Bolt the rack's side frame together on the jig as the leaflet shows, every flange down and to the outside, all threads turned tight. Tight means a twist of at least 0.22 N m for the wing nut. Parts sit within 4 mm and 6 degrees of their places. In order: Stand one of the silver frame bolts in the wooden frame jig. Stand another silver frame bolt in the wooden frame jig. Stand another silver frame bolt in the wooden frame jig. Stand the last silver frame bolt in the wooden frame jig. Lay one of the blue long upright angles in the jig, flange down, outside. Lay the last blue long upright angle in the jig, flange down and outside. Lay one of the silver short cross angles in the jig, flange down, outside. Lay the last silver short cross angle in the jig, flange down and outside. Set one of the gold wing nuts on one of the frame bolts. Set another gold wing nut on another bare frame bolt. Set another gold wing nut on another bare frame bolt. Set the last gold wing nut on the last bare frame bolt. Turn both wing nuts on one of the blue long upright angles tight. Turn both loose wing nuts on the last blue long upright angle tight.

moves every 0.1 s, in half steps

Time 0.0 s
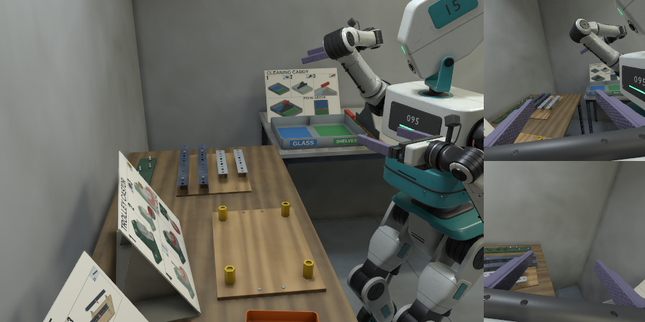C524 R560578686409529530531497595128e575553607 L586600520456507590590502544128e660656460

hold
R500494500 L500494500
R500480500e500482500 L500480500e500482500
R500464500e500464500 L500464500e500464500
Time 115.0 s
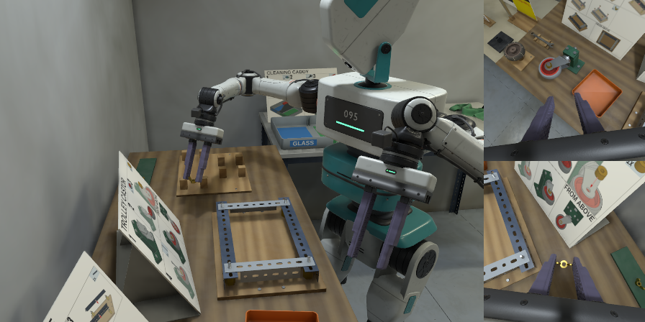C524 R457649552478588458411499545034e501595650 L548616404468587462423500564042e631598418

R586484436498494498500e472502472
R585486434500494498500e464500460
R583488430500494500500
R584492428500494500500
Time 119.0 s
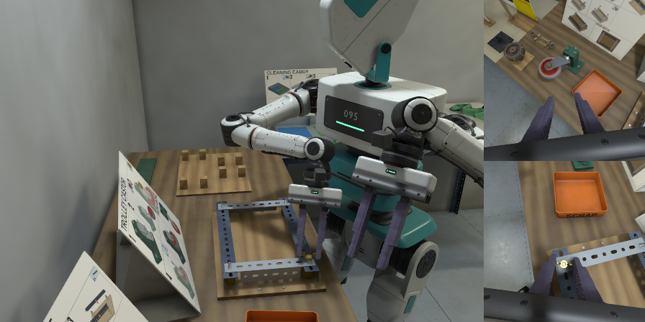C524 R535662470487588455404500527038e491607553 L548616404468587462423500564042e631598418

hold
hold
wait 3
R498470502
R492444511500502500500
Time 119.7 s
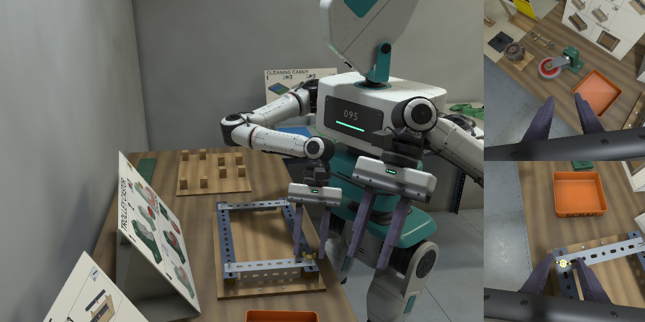C524 R535659470487588455404500527050e490606553 L548616404468587462423500564042e631598418

R470454540500510500500
R445480571500520500500
R431496585500524500500
R428502588500524500500
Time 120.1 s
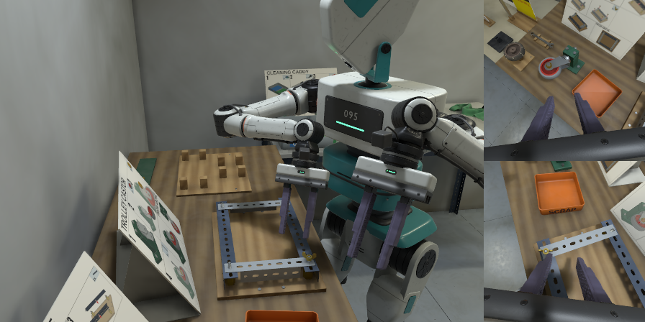C524 R525653483482588456408500538050e484603565 L548616404468586462423500564042e632598418

R428506588502524500500e470496591
R428508588502526500500
R426508586502526500500
R426506586502524500500
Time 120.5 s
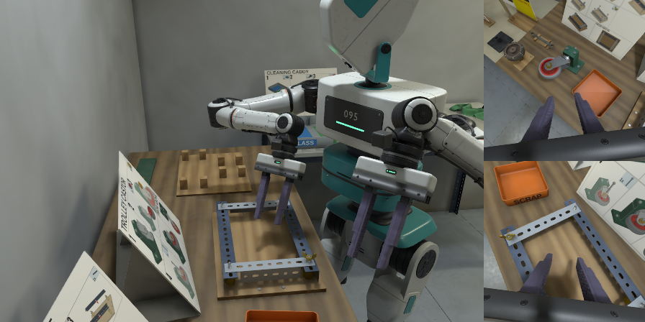C524 R509654502474588461416500555050e478604586 L548616404468587462423500564042e631598418

R425506584502524500500
R423508583502526502500
R421508581502526502500e511490601
R421508581500524500500e521484602
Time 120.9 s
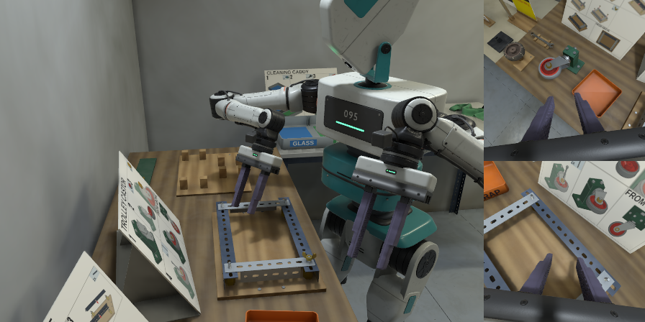C524 R492656520467588466428500570050e479603609 L548616404468587462423500564042e632598418

R419508579500524500500
R420510577502524500500
R416508574502524500500
R414508574500526500500
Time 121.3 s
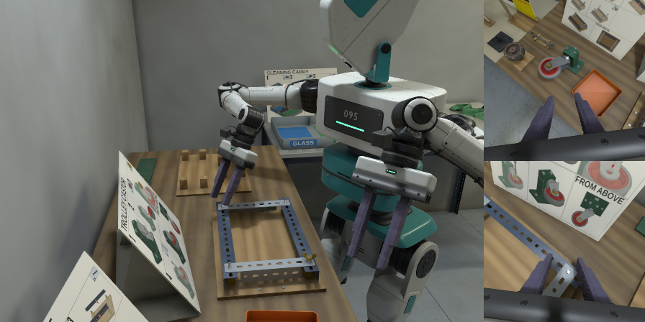C524 R474657537462588473442500581050e486601629 L548616404468587462423500564042e632598418

R412510572500526502500
R413510570500524502500
R411510568500524500500
R409510565502524500500
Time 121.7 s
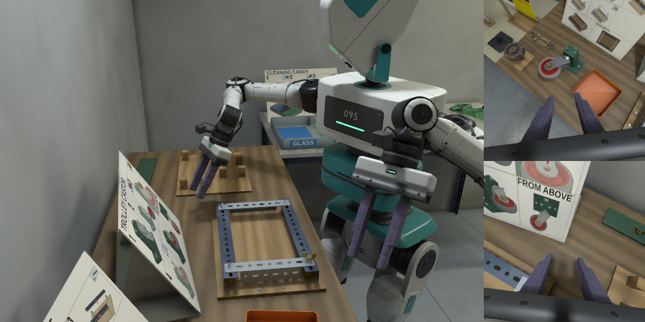C524 R455660552457588480458500591050e493599640 L548616404468586462423500564042e632598418

R410510563502524500500
R408510561500524502500
R406510563500524502500
R406512561500522502500e498498498
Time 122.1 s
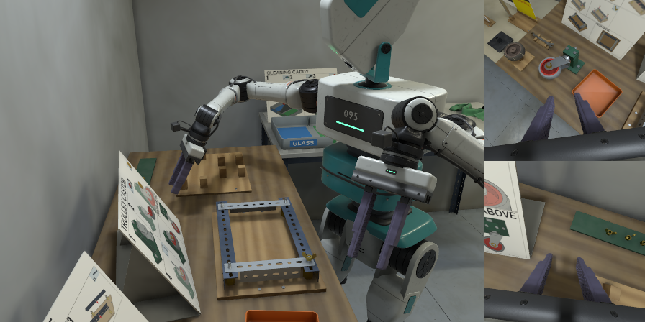C524 R434662566455588489475500597050e495599643 L548616404468586462423500564042e631598418

R407512557500522502500e491494491
R407512555500524502500e487502482
R405512555500526502500e482506475
R407514555500526500500e478508468
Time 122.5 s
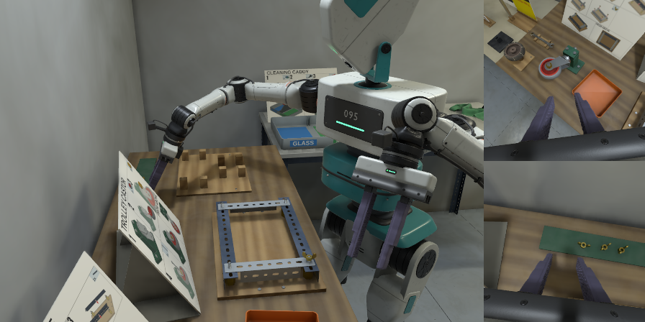C524 R414665579453588497493500600050e492599640 L548615404468586462423500564042e631598418

R416512548502522502500
R431512540502518502500
R460506522500510502500
R487500504
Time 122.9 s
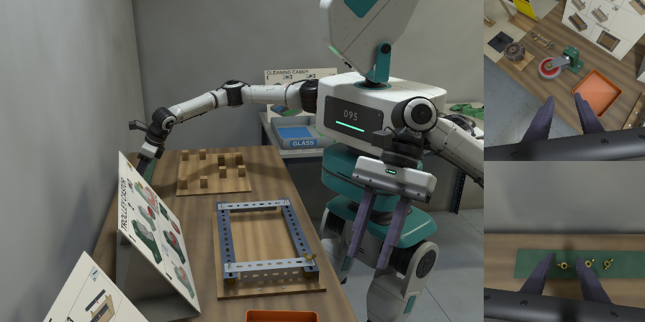C524 R399667588453588503506500600050e488601633 L548616404468586462423500564042e631598418

R498498498
hold
R500502498
R504516501502496500500
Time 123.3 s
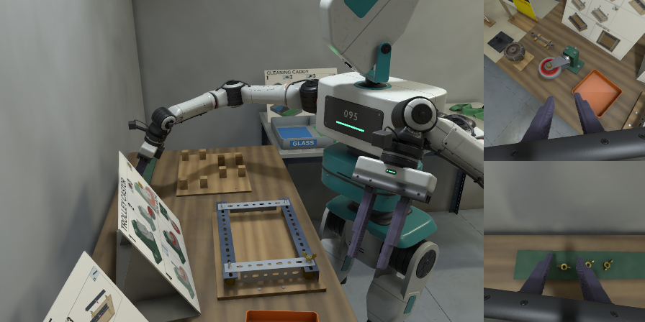C524 R399667587453588503506500600050e488601633 L548616404468586462423500564042e631598418

R506530503502492500500
R506534503500494500500
R504532503
R500524500
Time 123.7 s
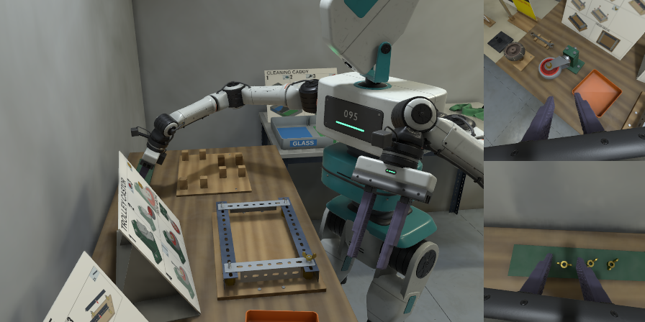C524 R400674588453588502502499600050e489602634 L548616404468586462423500564042e631598418

R500516500
hold
hold
R500500500500498500460
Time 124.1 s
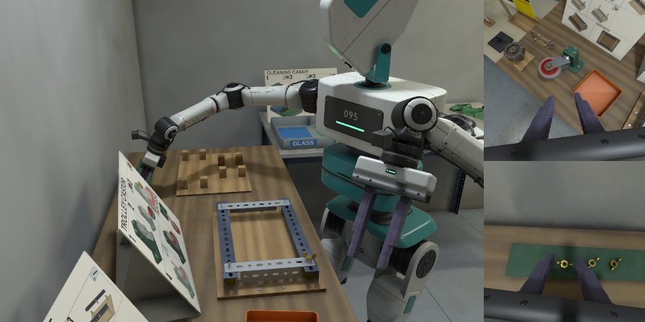C524 R400676588453588502502499600050e489603634 L548616404468586462423500564042e631598418

R500500500500498500460
R500500500500500500460
hold
R500500500500500500464
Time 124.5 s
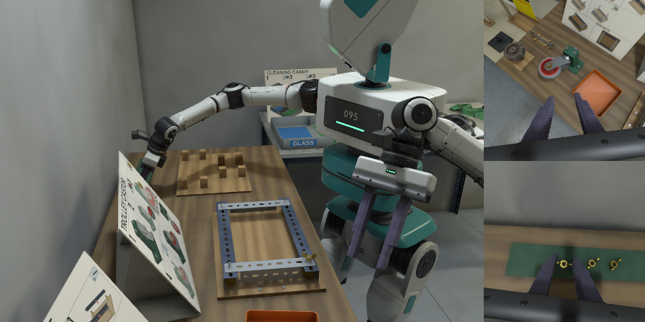C524 R400676588453588501502499600035e489603634 L548616404468586462423500564042e631598418

hold
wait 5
R507472497
R520446491500498500500
R552452475500490500500
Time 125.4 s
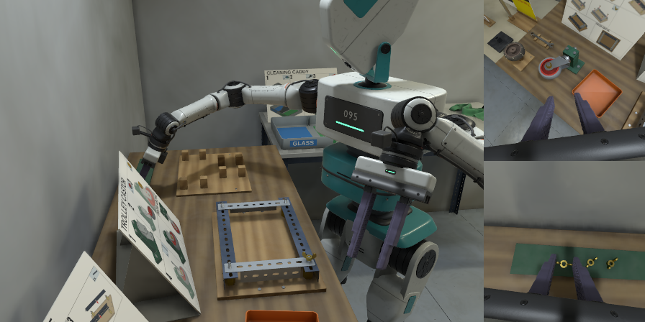C524 R402670587452588501501499600034e490601636 L548616404468587462423500564042e631598418

R583472460500484500500
R598484454500482498500
R600488452500482498500
R601488448500480498500
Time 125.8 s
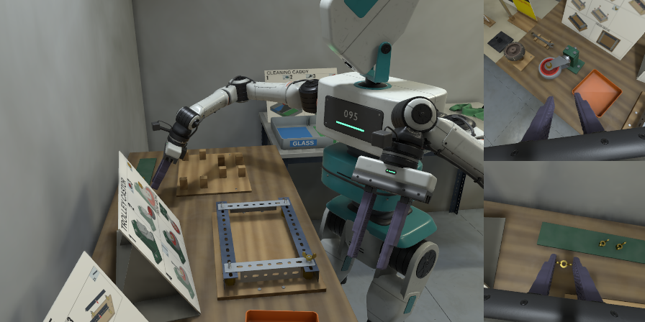C524 R421665578452588495488499599034e495599643 L548616404468587462423500564042e631598418

R599488446500480498500
R597490444500480498500
R594492439498480498500
R591492433498480498500
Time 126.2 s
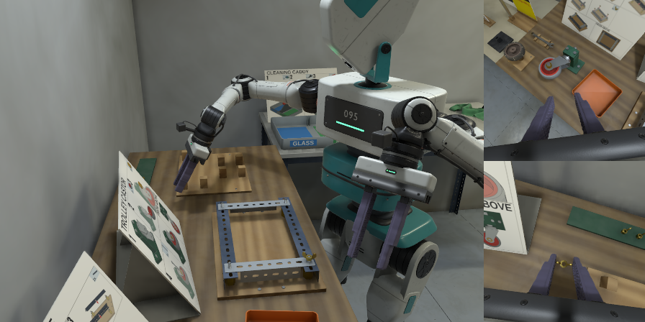C524 R443662566453588488474499596034e497598645 L548616404468587462423500564042e631598418

R588490428500480498500e478500474
R584490424500478498500
R579490419500478498500
R574494412500478498500
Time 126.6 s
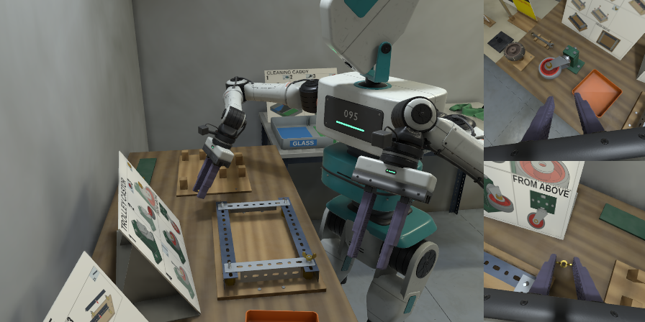C524 R461660549457588481459499591034e491600637 L548616404468586462423500564042e631598418

R567492407500478500500
R559490404500480500500
R553492401500480498500e462508405
R546494398498478498500e470502402
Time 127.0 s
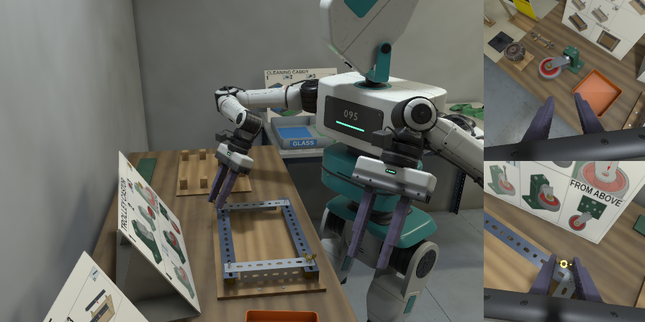C524 R474659529461589475445499584034e482603618 L548616404468586461423500564042e631598418

R540494395498478500500
R534494392498480500500
R528494391498482500500
R525494390498482500500
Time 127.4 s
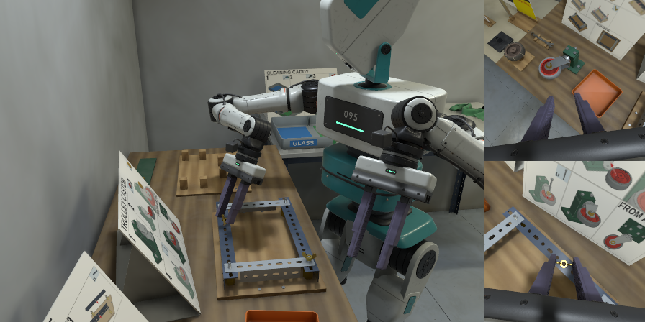C524 R482657505465589469433499574034e478604596 L548615404468586462423500564042e631598418

R523496390498482500500
R521496390498480500500
R518498392498480502500
R515498401498482502500e520492422
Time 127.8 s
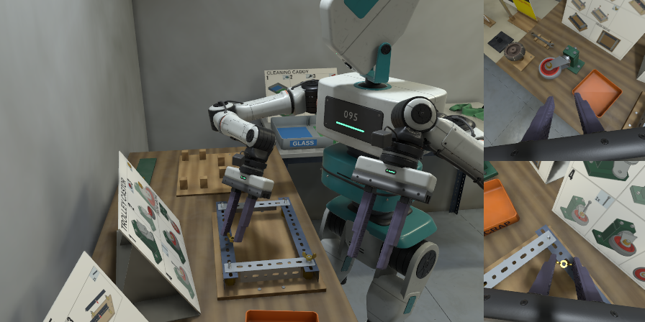C524 R487657481470589465423499564034e480604575 L548616404468586461423500564042e631598418

R510498417498484502500
R505498452
R500500486
hold
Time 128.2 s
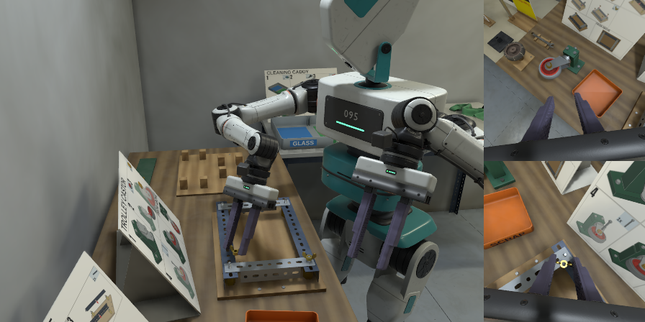C524 R489656470472588462419499558034e483603566 L548616404468587462423500564042e631598418

hold
hold
hold
R488504486
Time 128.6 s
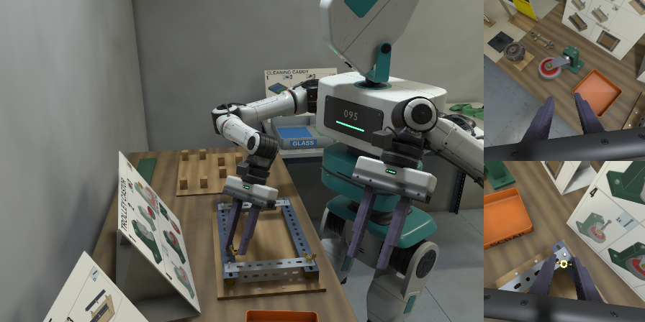C524 R488656470472588462419499559034e483603566 L548616404468586462423500564042e631598418

R480508473500500498500
R483512475
R490512484
R495514495
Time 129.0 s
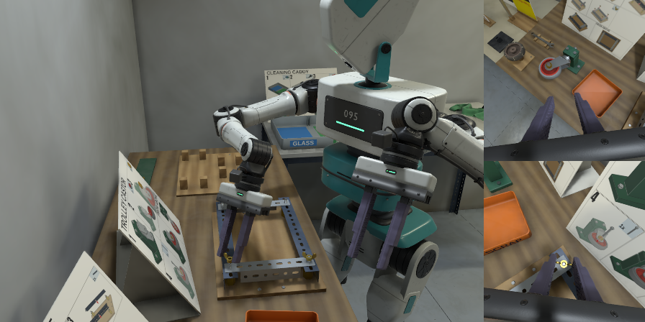C524 R485659465473589462419500559034e485604563 L548616404468586462423500564042e631598418

R498514500
R500512500
R500510500
R500508500
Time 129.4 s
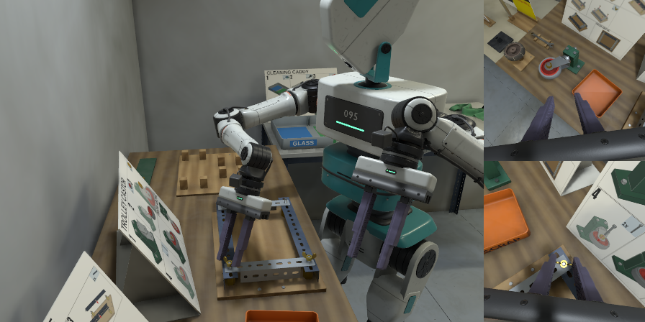C524 R485662465473588462419500559034e485606563 L548616404468586462423500564042e631598418

hold
hold
R502502500500500500516
hold
hold
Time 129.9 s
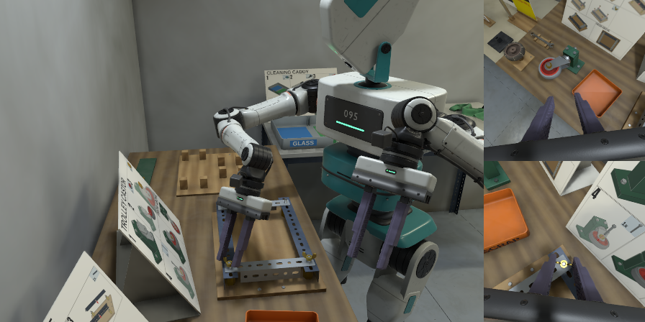C524 R485662465472588462419499559034e485606563 L548616404468586462423500564042e631598418

hold
hold
R498498500
hold
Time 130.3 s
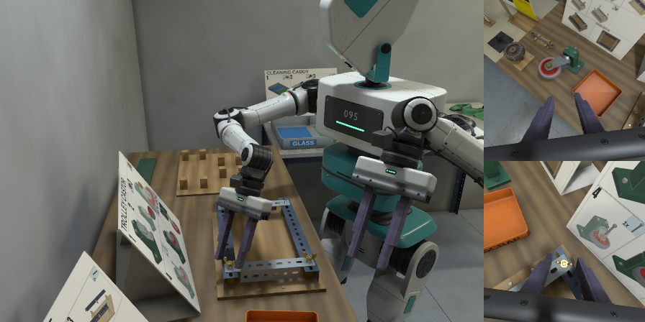C524 R485662465472588462419500559050e485606563 L548616404468587462423500564042e631598418

hold
hold
R500472502
R498448512500502500482
R495454546500510500500
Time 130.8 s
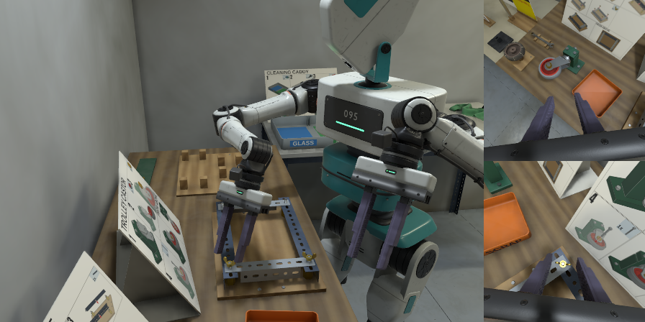C524 R485656466472588462419500559050e484603564 L548616404468587462423500564042e631598418

R490478583500520500500
R487494603500526500500
R486502609502528498500
R484506607502526498500
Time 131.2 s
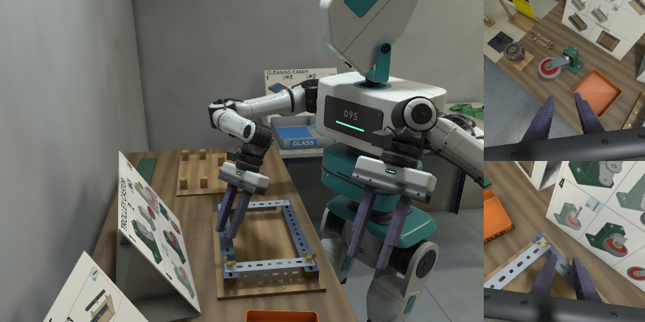C524 R482653487466588467431500572032e479603579 L548616404468586462423500564042e632598418

R482508607502526498500
R480508608502528500500e495498576
R477508610502528500500e498494583
R474508607502528498500
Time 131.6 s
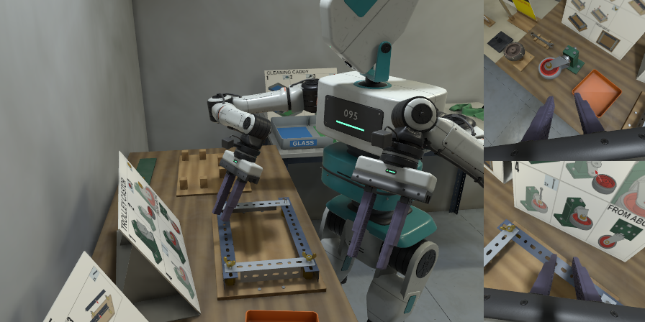C524 R478654510460588474446500584032e478603597 L548616404468586462423500564042e632598418

R470510607502530498500
R466510604502530500500
R462510604502528500500
R457510601502528500500
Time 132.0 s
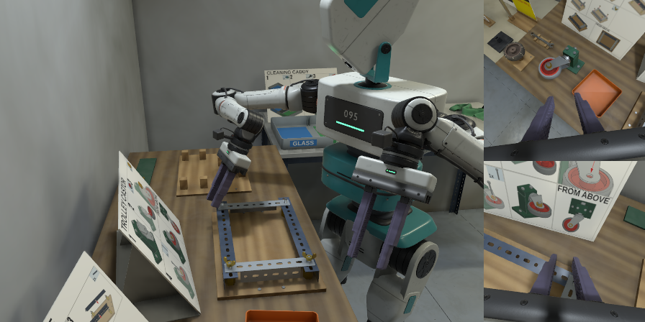C524 R471656533456588484465500594032e481603616 L548616404468586462423500564042e631598418

R453510598502530500500
R447510595502530500500
R442510590500530500500
R436510588500528500500e532484557
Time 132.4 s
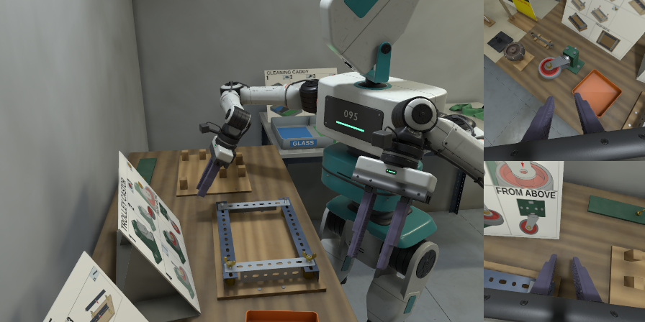C524 R459659553454588494487500599032e488601633 L548616404468586462423500564042e631598418

R433510585502528500500e527484547
R429510580502528500500e523488536
R426512576500528500500
R422512573500528500500
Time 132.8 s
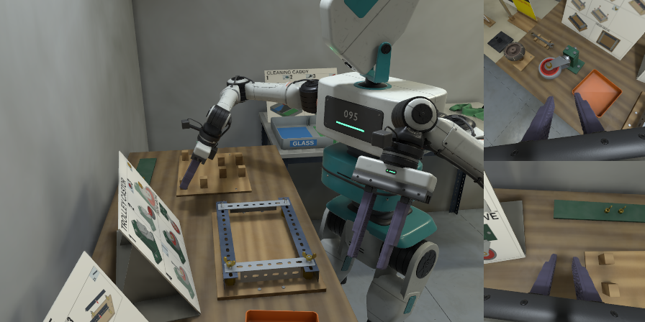C524 R444661571454589504508500600032e493598641 L548615404468586462423500564042e631598418

R421512569502528500500
R418512564502526502500
R416512562500524502500
R414514560500524502500
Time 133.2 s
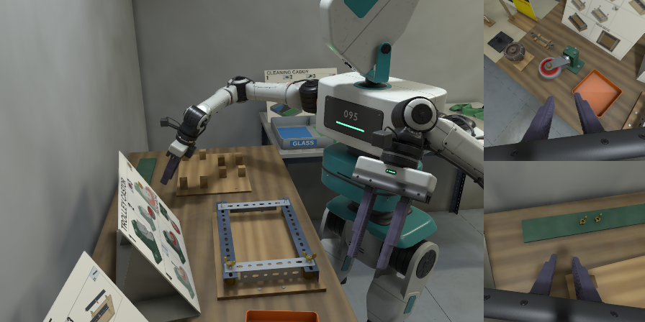C524 R425664586456589514528499596032e493599641 L548616404468586462423500564042e631598418

R412514558500526502500
R413514556500526502500
R415512554502526502500
R422512547502524502500
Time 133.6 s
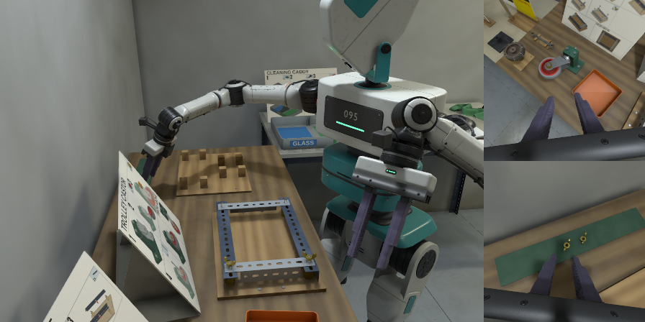C524 R407667599459589522547499588032e489601635 L548616404468586462423500564042e631598418

R434510537500520502500
R463504521500512502500
R487500504
hold
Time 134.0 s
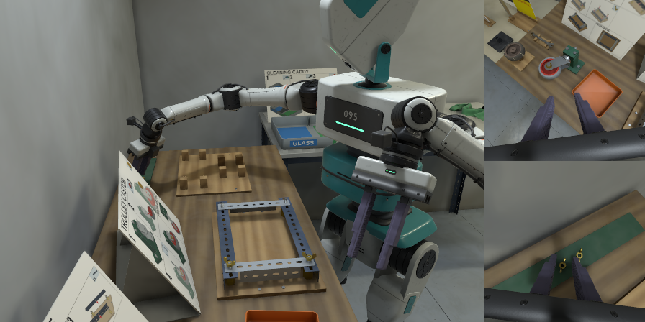C524 R398668604462589526555499583032e486603628 L548616404468586462423500564042e631598418

hold
hold
hold
R500514500
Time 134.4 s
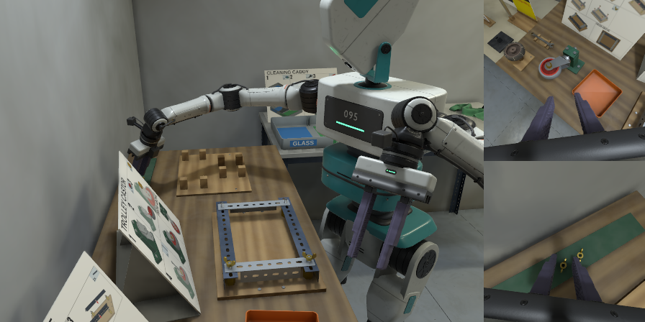C524 R398668604461588526555500583032e486603628 L548616404468586462423500564042e631598418

R500528502e502502500
R500534502e500502498
R500530500
R502522498
